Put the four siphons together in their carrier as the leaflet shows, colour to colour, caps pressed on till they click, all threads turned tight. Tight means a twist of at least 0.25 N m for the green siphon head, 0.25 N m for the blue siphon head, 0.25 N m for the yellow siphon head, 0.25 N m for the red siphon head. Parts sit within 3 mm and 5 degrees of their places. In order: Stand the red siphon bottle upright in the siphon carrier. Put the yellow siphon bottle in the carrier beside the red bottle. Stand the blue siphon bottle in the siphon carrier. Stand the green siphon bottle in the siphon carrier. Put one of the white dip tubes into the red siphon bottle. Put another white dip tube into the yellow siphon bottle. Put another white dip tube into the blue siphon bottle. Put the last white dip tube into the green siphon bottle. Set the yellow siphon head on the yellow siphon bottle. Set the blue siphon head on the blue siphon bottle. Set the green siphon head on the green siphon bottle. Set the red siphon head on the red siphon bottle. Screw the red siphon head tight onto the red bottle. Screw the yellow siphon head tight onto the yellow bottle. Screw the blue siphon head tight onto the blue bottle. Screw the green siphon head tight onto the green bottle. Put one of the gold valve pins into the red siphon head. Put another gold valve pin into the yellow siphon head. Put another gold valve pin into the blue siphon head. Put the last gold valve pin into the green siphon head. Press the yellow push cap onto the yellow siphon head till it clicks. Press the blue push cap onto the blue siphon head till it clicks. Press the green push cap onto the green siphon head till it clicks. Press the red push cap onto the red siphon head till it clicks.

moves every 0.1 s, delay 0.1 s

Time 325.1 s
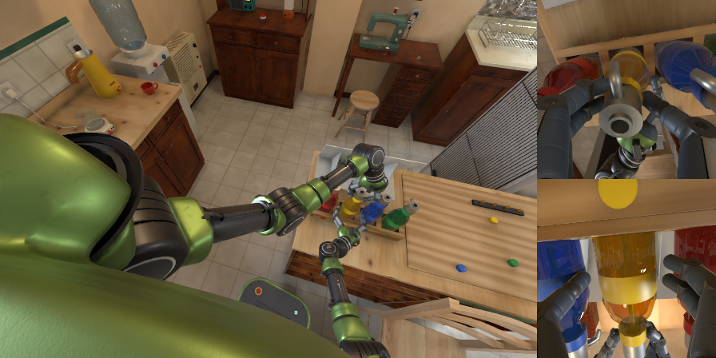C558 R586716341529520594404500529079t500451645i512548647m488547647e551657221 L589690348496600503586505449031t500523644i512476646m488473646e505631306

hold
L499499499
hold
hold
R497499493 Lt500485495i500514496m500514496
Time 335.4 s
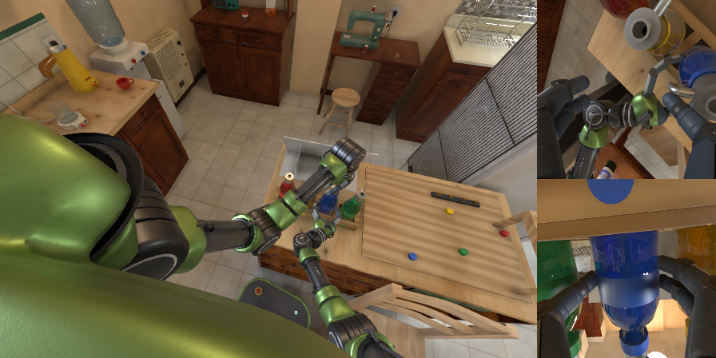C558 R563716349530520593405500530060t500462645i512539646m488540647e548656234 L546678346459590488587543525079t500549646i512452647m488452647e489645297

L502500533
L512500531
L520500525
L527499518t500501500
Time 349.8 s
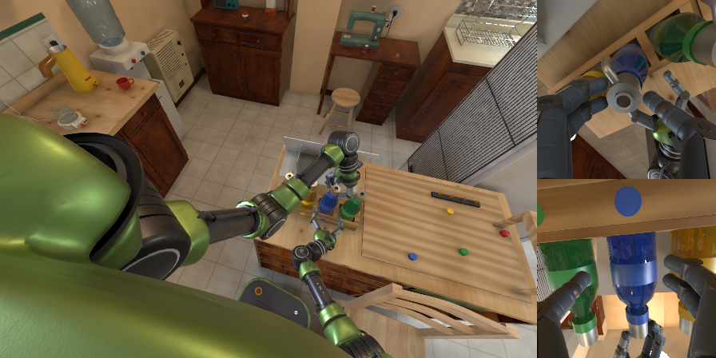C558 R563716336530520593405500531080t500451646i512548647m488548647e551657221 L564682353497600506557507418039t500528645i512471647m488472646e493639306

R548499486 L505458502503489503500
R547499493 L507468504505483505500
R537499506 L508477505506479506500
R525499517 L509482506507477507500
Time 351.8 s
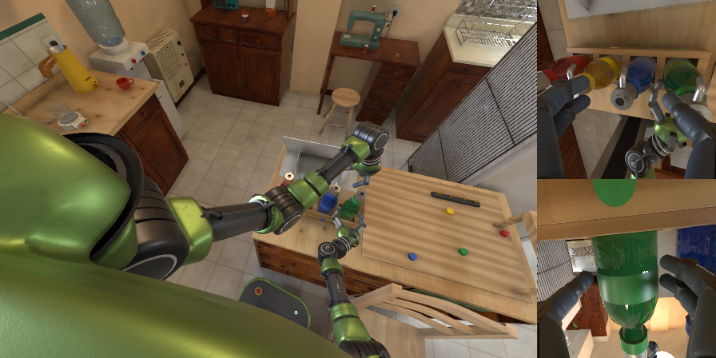C558 R585716340530520593405500531071t500455646i512543647m488544647e551657221 L571674359473595512588530463079t500549646i512453647m488452646e503632307

Ri500495500m500495500 L514513504
Rt500505500i500495500m500495500 L522506501
Rt500505500i500495500m500500499 L528502495
Rt500505500i500501500m500501500 L529500488
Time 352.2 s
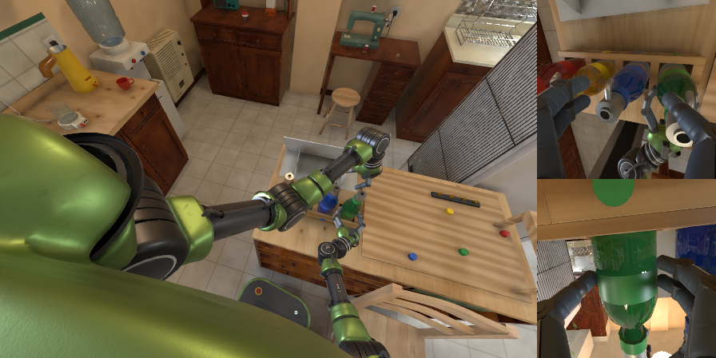C558 R585716340530520593405500531062t500460646i512539647m488540647e551657221 L576679360473595512588530463079t500549646i512453647m488452646e506629308

Rt500506499i500496499m500496499 L527500480
Rt500509498i500493499m500492499 L519500472
Rt500504499i500496500m500495500 L511499467t500502500
Rt500505499i500497500m500494500 L499500465
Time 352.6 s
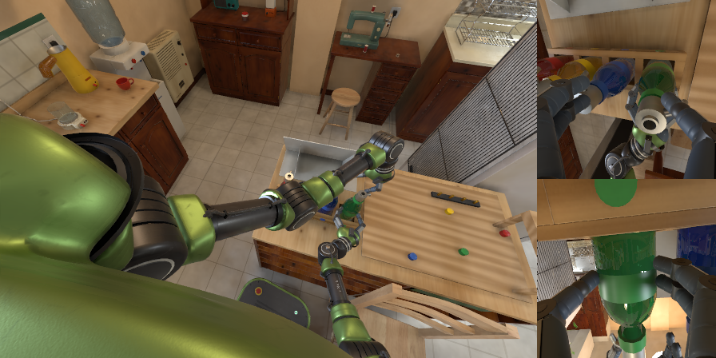C558 R585716340530520593405500531057t500463645i512536646m488539646e551657221 L584679354473595512588530463078t500548646i512453647m488452646e511625307

L489500466
L479500471t500502499
Rt500505500 L473500478
L467500488
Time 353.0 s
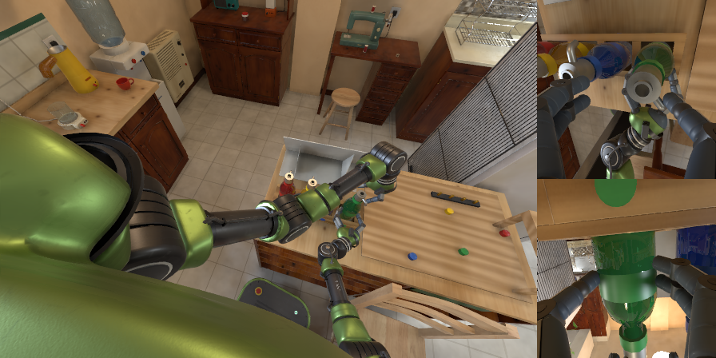C558 R585716340530520593405500531056t500463645i512535646m488538646e551657221 L582679344473596512588530463081t500550645i512453647m488452646e508632301

L465500497
Rt500505500i500496500m500494500 L466500508
L470500518t500498501
L477500526t500497501
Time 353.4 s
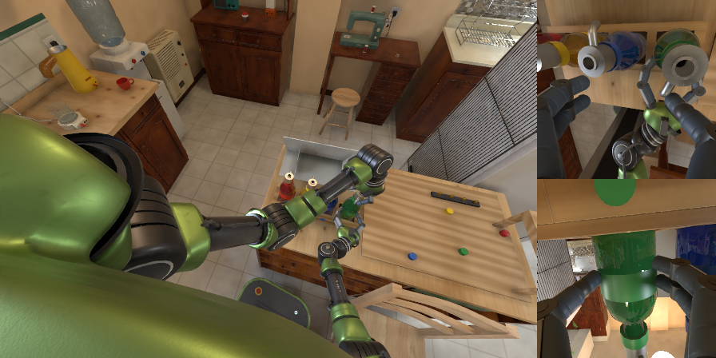C558 R585716340530519593405500531055t500464645i512535646m488538647e551657222 L572679343473596512588529463082t500552645i512453647m488452646e500639298

L485500531
L496500533
L506500533t500497500
L517499528
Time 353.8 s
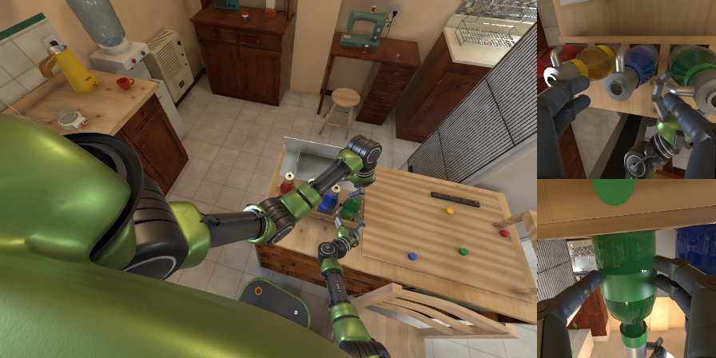C558 R586716340530519593405500531054t500465645i512535647m488537647e551657222 L568679353473596512588530462080t500550646i512453647m488452646e498638302

L524499523
L530499513
L533499503
L532500492t500501500
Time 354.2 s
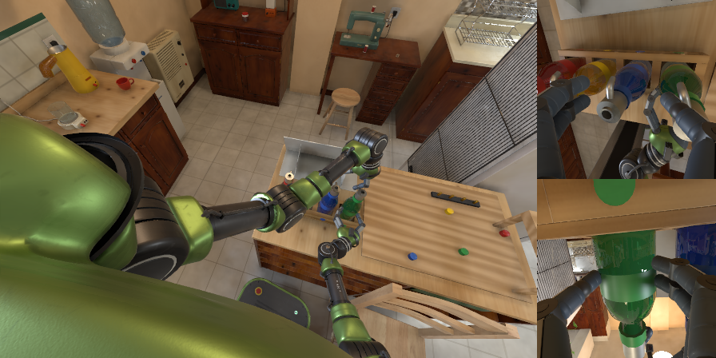C558 R586716340530519593405500531054t500465645i512534647m488537647e551657222 L575679360472595512588530462077t500546645i512453647m488452646e505631308

L529500483t500503500
L522500475
L514500469t500504500
L503500466t500505500
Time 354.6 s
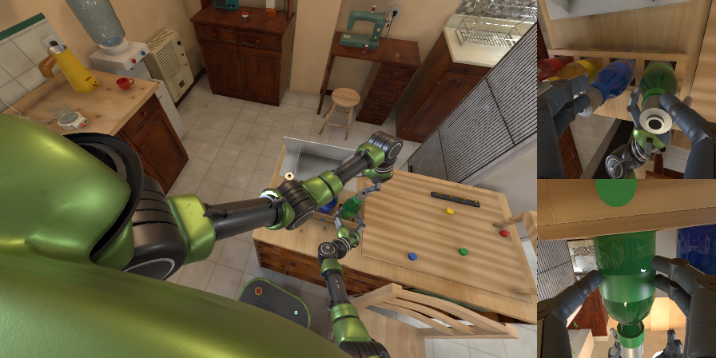C558 R586716340530520593405500531053t500464645i512534647m488536647e551657221 L584679355472595512588530463077t500546646i512453647m488452646e511625308

L493500466
L483500469
L474500475
L468500484
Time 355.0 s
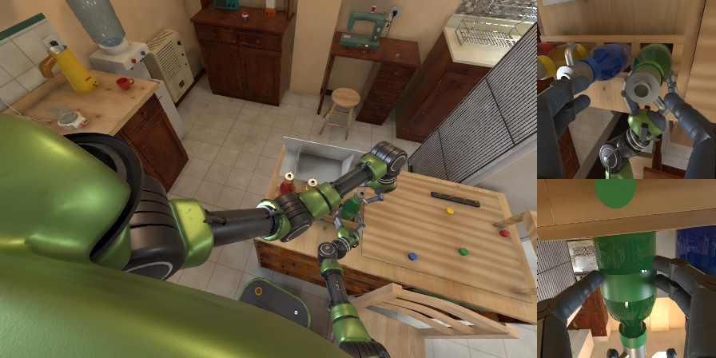C558 R585716340530520593405500531053t500465645i512535647m488537647e551657221 L583680345473596512588530463082t500551646i512453647m488452646e509631302

L465500494
L465500505t500498500
L468500515
L475500524t500497500
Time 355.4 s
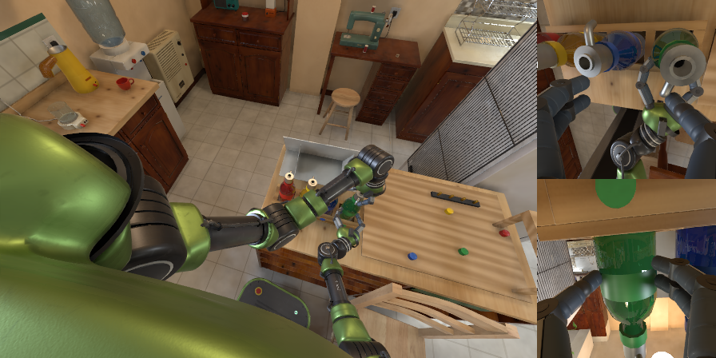C558 R585716340530520593405500531053t500465645i512535647m488537647e551657222 L572680343473596512588529463083t500552645i512453647m488452646e500639298

L483500529t500497500
L493500533t500496500
L503500534
L513500530
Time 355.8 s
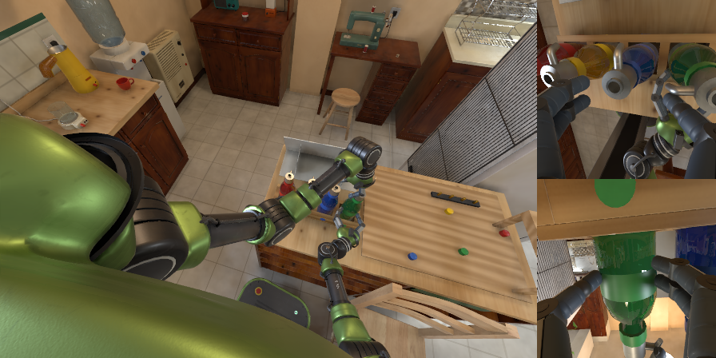C558 R586716340530520593405500531053t500465645i512534647m488537647e551657222 L568680352473596512588530462080t500549645i512453647m488452646e498639302

L522499525
L528499516
L532499507
L533499495t500501500
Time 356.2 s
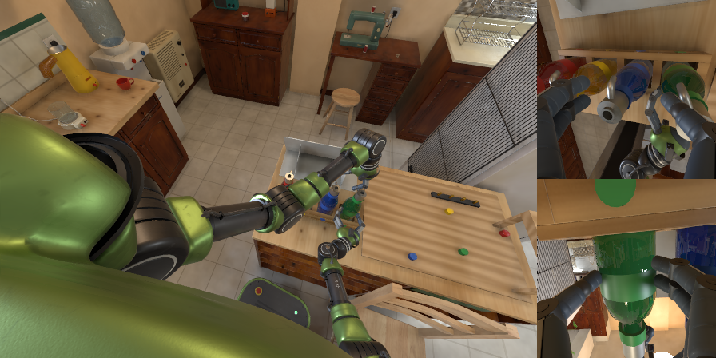C558 R586716340530520593405500531053t500465645i512534647m488537647e551657222 L574680360472595512588530462077t500547645i512453647m488452646e504631308

L530500486
L524500477t500503500
L517500471
L507500467t500504500
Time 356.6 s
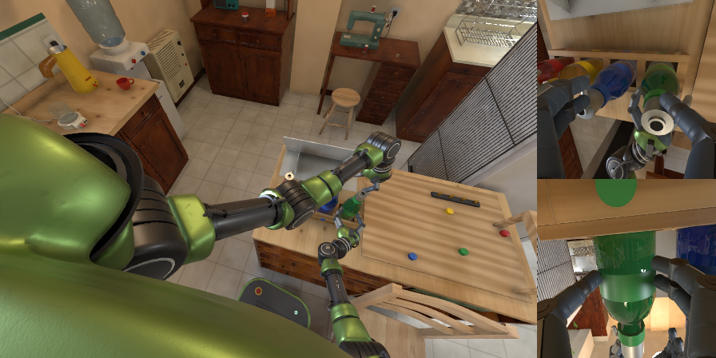C558 R586716340530520593405500531053t500465645i512534647m488536647e551657221 L584680356473595512588530463077t500546645i512453647m488452646e511625308

L497500465t500504500
L486500468
L477500473t500502500
L470500481
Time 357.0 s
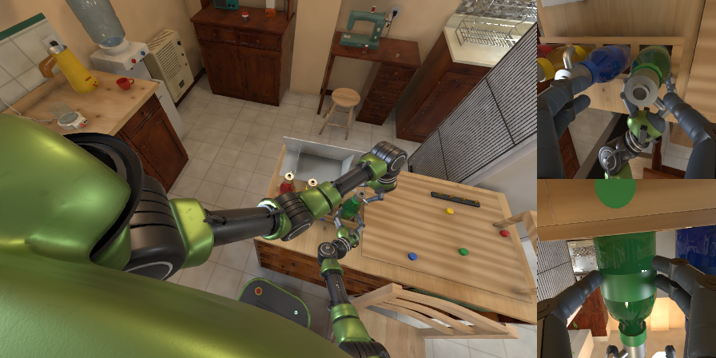C558 R585716340530520593405500531053t500465645i512534647m488537647e551657221 L583680345473596512588530463081t500550646i512453647m488452646e509630302

L466500490
L465500501t500499500
L467500512t500498500
L472500521t500497500
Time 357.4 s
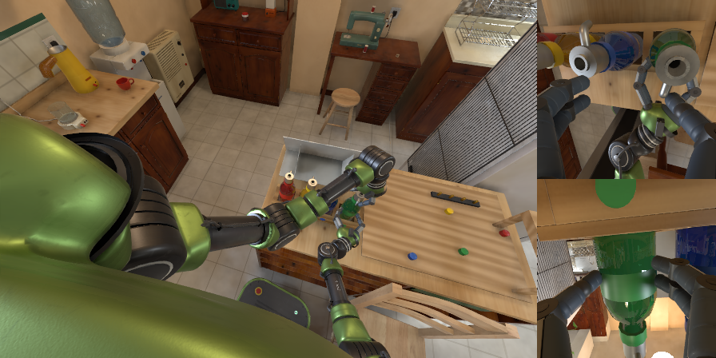C558 R585716340530520593405500531053t500465645i512534647m488537647e551657222 L573680343473596512588529463083t500552645i512453647m488452646e501638298

L479501528
L489500532t500497500
L499500533t500497500
L509499531
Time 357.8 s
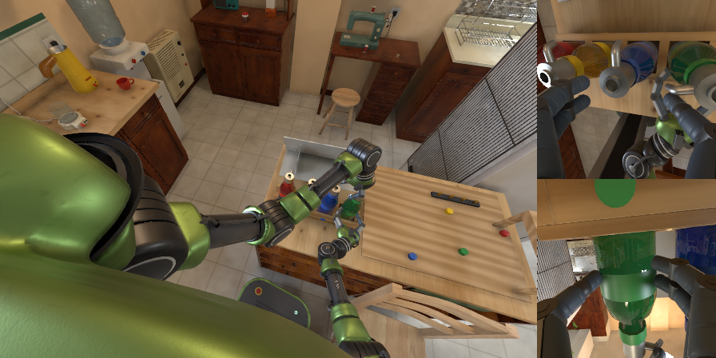C558 R586716340530520593405500531053t500465645i512534647m488537647e551657222 L567681351473596512588529462080t500550645i512453647m488452646e498639301

L515499526
L518499518
L517500510
L512500504
